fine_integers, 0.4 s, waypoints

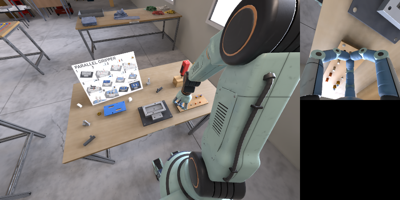R 335 -140 55, 0 0 -100, 100 0 0, 3, tips 0 -10 132, 8 5 132, -8 5 132. Base. Camera 41 186 658, 55 -19 -81, -32 -95 0
33518,-14044,5533,22213,22155,-36,329,0,-979,13168,841,477,13196,-809,493,13218,0,0,0

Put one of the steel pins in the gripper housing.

37470,1018,7372,22244,22187,69,0,0,-588,12881,248,180,12812,-185,125,12742,-6,19,-1
